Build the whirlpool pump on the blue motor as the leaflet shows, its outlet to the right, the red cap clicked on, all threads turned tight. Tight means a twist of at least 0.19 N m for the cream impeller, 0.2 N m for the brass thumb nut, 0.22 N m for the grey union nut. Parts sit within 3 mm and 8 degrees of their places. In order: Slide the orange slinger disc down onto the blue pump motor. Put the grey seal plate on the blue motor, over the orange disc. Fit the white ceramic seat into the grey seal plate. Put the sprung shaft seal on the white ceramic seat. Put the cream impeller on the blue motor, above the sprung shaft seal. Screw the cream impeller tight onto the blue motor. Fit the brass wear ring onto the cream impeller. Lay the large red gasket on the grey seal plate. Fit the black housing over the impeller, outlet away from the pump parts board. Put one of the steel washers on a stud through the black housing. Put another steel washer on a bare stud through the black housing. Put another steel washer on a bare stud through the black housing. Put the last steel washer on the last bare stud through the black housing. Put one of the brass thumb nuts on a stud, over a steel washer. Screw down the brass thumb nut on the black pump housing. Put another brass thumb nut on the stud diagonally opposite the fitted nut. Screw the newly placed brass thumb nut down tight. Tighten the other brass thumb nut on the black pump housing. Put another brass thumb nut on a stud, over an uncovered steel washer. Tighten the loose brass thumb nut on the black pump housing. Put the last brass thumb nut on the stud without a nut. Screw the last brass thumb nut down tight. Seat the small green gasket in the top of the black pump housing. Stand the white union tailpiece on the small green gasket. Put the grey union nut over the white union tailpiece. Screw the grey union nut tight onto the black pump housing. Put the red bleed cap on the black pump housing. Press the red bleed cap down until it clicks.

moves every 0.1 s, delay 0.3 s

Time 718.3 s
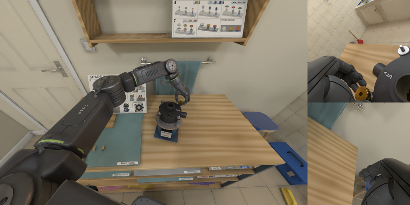C542 R619557290500600500531500595081t513490603i518589604m503590605r489590602l476588586e619531194 L538595361500600500412500547022t512478605i520443605m505443605r491464547l482465543e460554329 E518542

L499499500500492500500r500500501l500500501
L499500500500479500500r500501503l500501503
L499500500500462500500m500501500r500502506l501503504e467491502
L498499499500446500500r500500504l500501503
L498498498500434500500r500500502l501502503e464464498
L498499497501427499500r500500502l501501502
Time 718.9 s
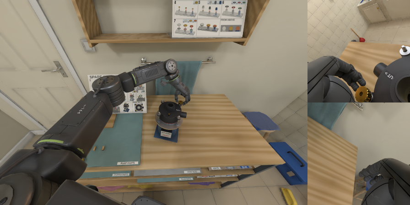C542 R619557290500600500531500595081t513490603i518589604m503590605r489590602l476588586e619531194 L538595362500600500409500541026t512480605i520442605m505441606r491464548l481465544e458554330 E518542

L499499496501425498500l501501502
L500499497501424497500
L500498498501424497500r500500502l500500501
L500498500502423498500e541476493
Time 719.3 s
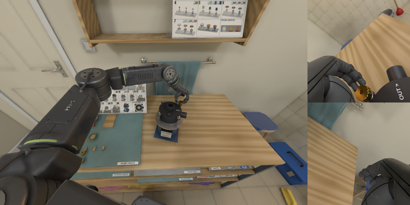C542 R619557290500600500531500595081t513490603i518589604m503590605r489590602l476588586e620531194 L538596362497600500402497480025t512480605i520441605m505442605r491465552l482468548e448545329 E518542

L500498501502423499500e552482491
L499498501502423500500l500499501e566477484
L499497500503435500500e563478481
L499497499503456501500
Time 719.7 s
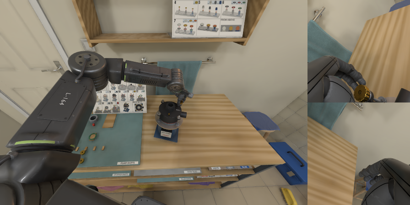C542 R619557290500600500531500595081t513490603i518589604m503590605r489590602l476588586e619531195 L538596361499600498446498416026t512480605i520442605m505441606r491466554l482468549e452534327 E518542

Lr500501501
hold
hold
L498499499500499500500
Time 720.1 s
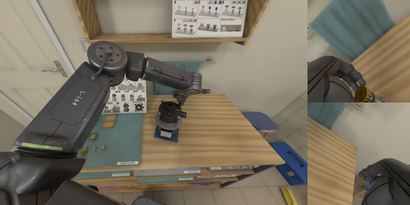C542 R619557290500600500531500595081t513490603i518589604m503590605r489590602l476588586e619531195 L538595362501600499514499401025t512480605i520442605m505442606r491466555l482467550e469527323 E518542

L499499499
hold
Lt500494500i500505500m500505500
hold
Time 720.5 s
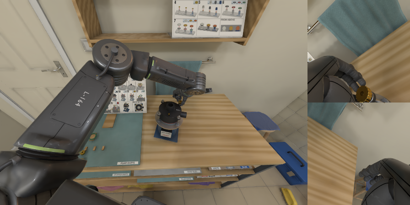C542 R619557290500600500531500595081t513490603i518589604m503590605r489590602l476588586e619531194 L538595362500600500522500402025t512480605i520442605m505442606r491467556l482467550e472527322 E518542

Lt500498500i500501500m500501500
Lt501490497i499504499m500504498r500500499l500500499
Lt502481493i498509497m500508496r500500497l501500498
Lt503478491i498511496m500510495
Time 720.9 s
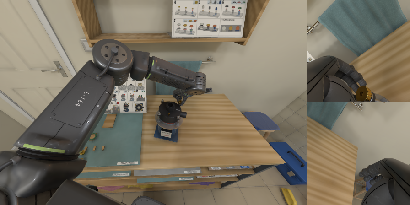C542 R619557290500600500531500595081t513490603i518589604m503590605r489590602l476588586e619531195 L538595362500600500522500402020t512477605i520444606m505445606r491467556l482467550e472527322 E518542

L499499500500506500500t503477491i498512496m500510496l501500498
L499499500500517500500t503475489i498513495m500511495r500500498l501500498
L498499500500532500500t504471487i498515495m500513494r500500498e474496505
L498499500500547500500r500500498l500500498
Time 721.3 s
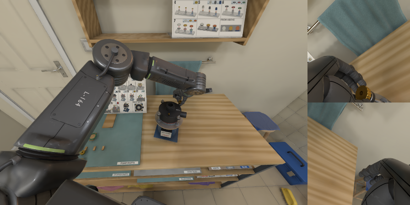C542 R619557290500600500531500595081t513490603i518589604m503590605r489590602l476588586e619531195 L538595361500600500522500402017t512475604i520445605m505446605r491467553l482467548e472527322 E518542

L498499500500557500500t503472487i498514495r500500498l500500498
L499499500500563499500t503474488i498512495m499511495r500500498e453510510
L499499500500565499500t502477490i498511496m499510496r500500498l500500498
L499499499500566499500t502478492i497510497m499509497r500499498
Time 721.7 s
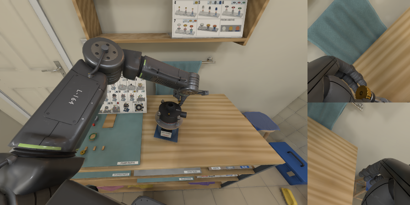C542 R619557290500600500531500595081t513490603i518589604m503590605r489590602l476588586e619531195 L538595362499600500489500401016t513474604i521446605m505447604r492467551l482467546e466526323 E518542

L499499500500566499500l500499499
L499498500500566498500t502478491i498512496m501510496l500499499
L499499500500566498500r500499499
L499499500500566498500t502479492i499511497m501509496l500499499
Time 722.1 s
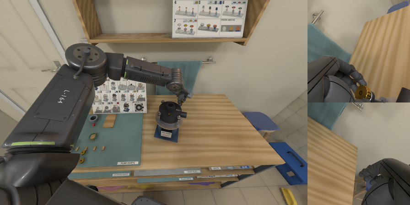C542 R619557290500600500531500595081t513490603i518589604m503590605r489590602l476588586e620531194 L538595361498600499429498430016t513474604i520445605m504446605r492466549l482467544e453530326 E518542

L499499499500567498500e525542505
L499499498499567498500t501481492i497510497r500499499
L499499497499557498500t501481493m500508497
L499499497499538498500t501482494
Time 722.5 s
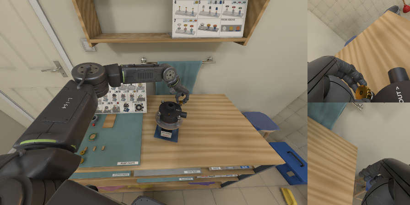C542 R619557290500600500531500595081t513490603i518589604m503590605r489590602l476588586e620531194 L538595362498600500400498491016t513474604i521445605m505446605r492465548l482465543e448543329 E518542

Lt501480492m500509496r500499500
Lt502478491i498511496
hold
Lt503477491m500510496
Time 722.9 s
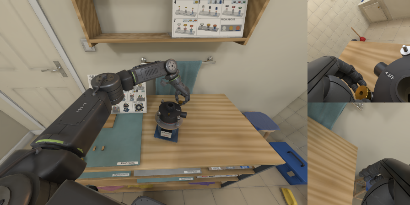C542 R619557290500600500531500595081t513490603i518589604m503590605r489590602l476588586e619531194 L538595361500600499411500546017t512475604i520445605m505446605r492465547l482465543e459552329 E518542

Lt503476490i498512496
L498499498500500500500m500511495
Lt503475489
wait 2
Lt502485495i499507498m500507498
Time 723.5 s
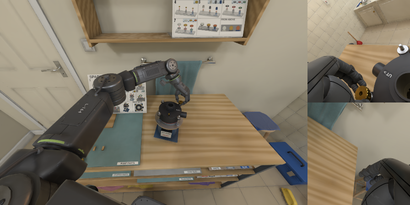C542 R619557290500600500531500595081t513490603i518589604m503590605r489590602l476588586e619531194 L538595361500600499413501549016t512475604i520446605m505446605r492464547l482465543e461552329 E518542

L499499498t500497500i500501500m500501500
Lt500501500i500499500m500499500
Lt500501500i500498500m500498500
Lt500501500i500498500m500498500
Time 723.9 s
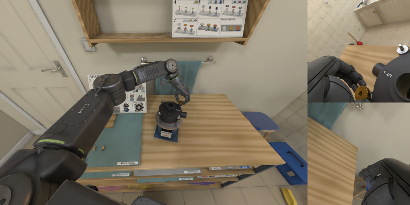C542 R619557290500600500531500595081t513490603i518589604m503590605r489590602l476588586e619531194 L538595361501600499413501549016t511475604i520445605m505446605r492464547l482465543e461552329 E518542

Li500498500m500498500
L498499499501495500500i500499500
L499499500501482501500t501500500i500501500
L499499500501466501500t501500499
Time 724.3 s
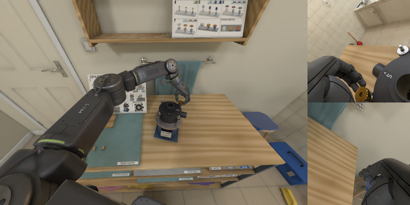C542 R619557290500600500531500595081t513490603i518589604m503590605r489590602l476588586e619531194 L538595361501600499413501549022t511478604i520444605m505444605r492464547l482465543e461552329 E518542

L499499500501449501500e460479500
L499499499501437500500t500501500r500501501l500500501
L499499498500430498500t500501500
L499498498500428497500
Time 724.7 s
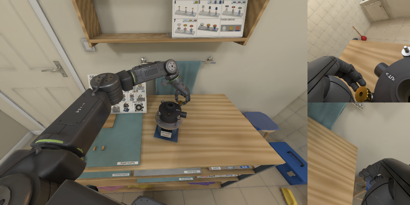C542 R619557290500600500531500595081t513490603i518589604m503590605r489590602l476588586e619531194 L538595362499600500407499536023t511478604i520444605m505443605r492464547l482465543e457552330 E518542

L499498498500428497500i499500500r500500501
L499498498501428498500l500501501e526452487
L499498499501426498500t501500500i500499500r500500502l500500501
L499498500502425499500r500502503l501502503
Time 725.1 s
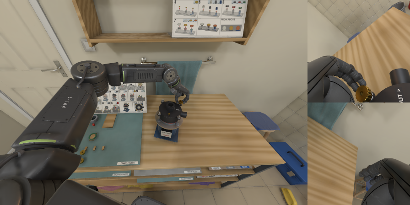C542 R619557290500600500531500595081t513490603i518589604m503590605r489590602l476588586e620531195 L538595362498600500405498468023t511479604i520444605m505443605r492465548l481465544e448540329 E518542

L499498501503423499500
L498498501503428500500r500500502
L499498500502447500500r500500503l500500501
Lr500500502l500500501
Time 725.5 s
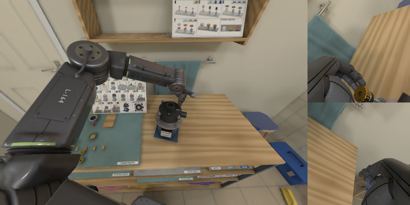C542 R619557290500600500531500595081t513490603i518589604m503590605r489590602l476588586e619531195 L538595361500600498454498411024t512479604i520443605m505442605r492465550l481466545e456527325 E518542

L499499498501487501500l500500501
Ll500500501
Ll500500501
L498499499i500499500r500500501l500500501
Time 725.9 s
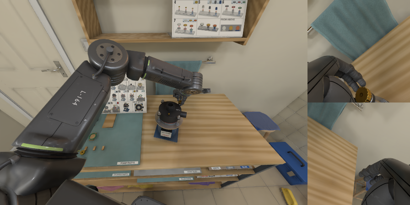C542 R619557290500600500531500595081t513490603i518589604m503590605r489590602l476588586e619531195 L538595362501600500515499401025t512480604i520443605m505442605r492466553l482467547e469527323 E518542

Lt500498500i500503500m500503500r500500502l500500502
Lt500497500i500504500m500505500
hold
Lt500501500i500501500m500501500
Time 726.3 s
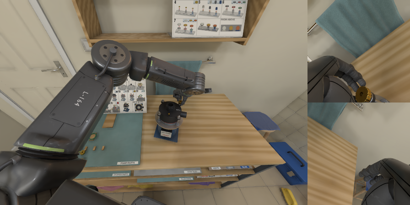C542 R619557290500600500531500595081t513490603i518589604m503590605r489590602l476588586e619531195 L538595362500600500518500402024t512479604i520442605m505442605r492466554l482467548e471527323 E518542

Lt502486496i499506498m500506497r500500499l501500499
Lt503472489i498513495m500512494r500500497l501500498
L499499499500502500500t505464482i497518493m499517491
L499499500500512500500t504466483l501500498
L499499500500526500500t504466483i497518493m499517492r500500498l500500498e480497504
L498499500500541500500r500500498
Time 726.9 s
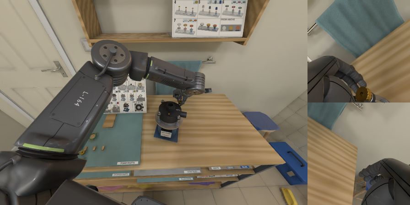C542 R619557290500600500531500595081t513490603i518589604m503590605r489590602l476588586e619531195 L538595362500600500518500402017t513476604i520446605m505446605r492466554l482467549e471527322 E518542

L498499500500554500500t504467484m502515493r500500498l500500498
L498499500500561500500t503470486i498515494m504510495r500500498e454507509
L498499500500565499500t501474489i498514495m504508496r500500498l500499498
L499499500500566499500t500478491i498511496m503507497r499500498
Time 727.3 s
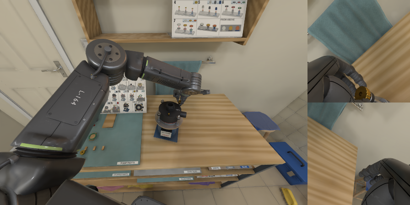C542 R619557290500600500531500595081t513490603i518589604m503590605r489590602l476588586e619531195 L538595362500600500498500400014t513475603i520447605m501450603r492467552l482467547e466527324 E518542

L499499500500566499500t500481493i497510497m501507497l500499498
L499499500500566498500t500484495i497508498m501507498r500499498
L499499500500566498500t501486496m500506498r500499499l500499499
L499499500500566498500
